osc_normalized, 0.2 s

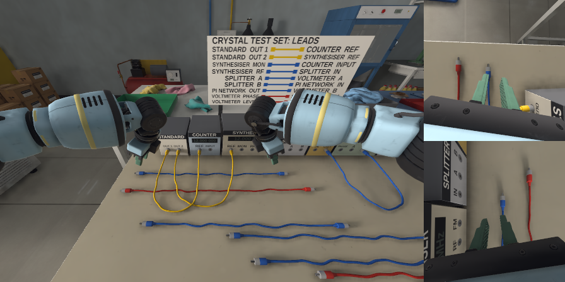R 621 -219 76, 11 -41 -91, -98 -19 -3, 24. L 616 250 76, 12 41 -90, 97 -22 3, 24. Base. Head 0 37. Camera 226 0 446, 80 0 -60, 0 -100 0

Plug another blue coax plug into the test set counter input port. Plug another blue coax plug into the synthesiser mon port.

[-0.005, -0.133, -0.024, -0.003, 0.030, -0.187, 0.57, -0.009, 0.028, -0.023, 0.006, 0.024, 0.188, 0.57, 0.000, 0.000, 0.000, 0.000, 0.000]
